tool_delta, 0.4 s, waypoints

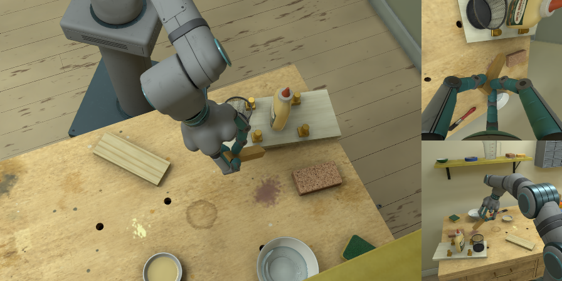R 72 829 341, 46 89 -7, 80 -44 -41, 16, tips 0 -23 178, 6 3 170, -19 13 177. Camera 1003, 2 91 41, 100 -2 0

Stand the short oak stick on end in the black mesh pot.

R543505468514480477485t501514493i500500500m509482492
